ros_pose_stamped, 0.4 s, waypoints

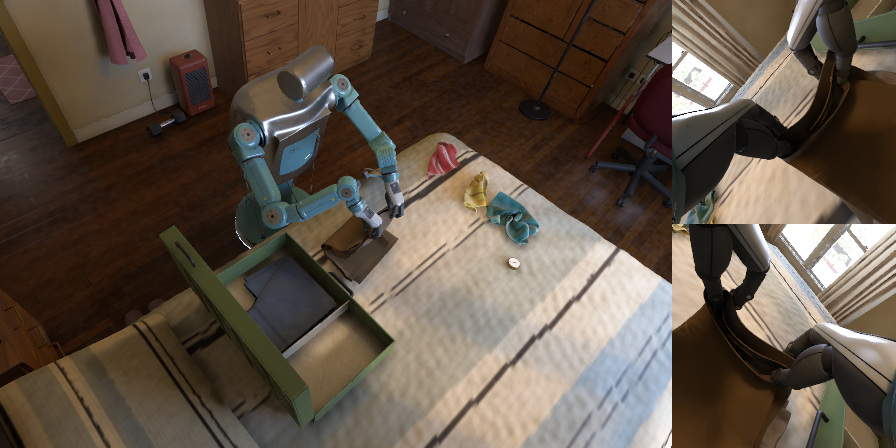R 646 -79 150, 3 1 -100, 97 24 3, 0, tips 16 41 125, 24 55 126, 4 57 125. L 637 56 150, 4 -1 -100, -96 26 -4, 0, tips 15 -48 124, 22 -61 127, 4 -61 124. Base. Camera 1154 -902 1409, -39 48 -79, 71 70 7
right_pose: {position: {x: 0.6463, y: -0.0788, z: 0.1496}, orientation: {x: 0.615, y: 0.788, z: 0.012, w: 0.008}}
right_gripper: {position: 0.0003}
right_thumb: {thumb_x: 0.0164, thumb_y: 0.0407, thumb_z: 0.1246}
right_index: {index_x: 0.0237, index_y: 0.0549, index_z: 0.1264}
right_middle: {middle_x: 0.0040, middle_y: 0.0573, middle_z: 0.1250}
left_pose: {position: {x: 0.6373, y: 0.0560, z: 0.1497}, orientation: {x: -0.606, y: 0.795, z: -0.017, w: 0.013}}
left_gripper: {position: 0.0000}
left_thumb: {thumb_x: 0.0147, thumb_y: -0.0479, thumb_z: 0.1238}
left_index: {index_x: 0.0221, index_y: -0.0609, index_z: 0.1267}
left_middle: {middle_x: 0.0039, middle_y: -0.0612, middle_z: 0.1236}
base: {forward: 0.0000, left: 0.0000, turn_left: 0.000}

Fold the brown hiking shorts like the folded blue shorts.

right_pose: {position: {x: 0.6826, y: -0.0770, z: 0.1145}, orientation: {x: 0.616, y: 0.788, z: -0.009, w: -0.006}}
right_gripper: {position: 0.0000}
right_thumb: {thumb_x: 0.0169, thumb_y: 0.0615, thumb_z: 0.1157}
right_index: {index_x: 0.0199, index_y: 0.0392, index_z: 0.1199}
right_middle: {middle_x: 0.0043, middle_y: 0.0518, middle_z: 0.1226}
left_pose: {position: {x: 0.6736, y: 0.0596, z: 0.1136}, orientation: {x: -0.607, y: 0.795, z: 0.002, w: -0.002}}
left_thumb: {thumb_x: 0.0173, thumb_y: -0.0647, thumb_z: 0.1166}
left_index: {index_x: 0.0201, index_y: -0.0441, index_z: 0.1205}
left_middle: {middle_x: 0.0041, middle_y: -0.0589, middle_z: 0.1225}
base: {forward: 0.0000, left: 0.0001, turn_left: 0.000}
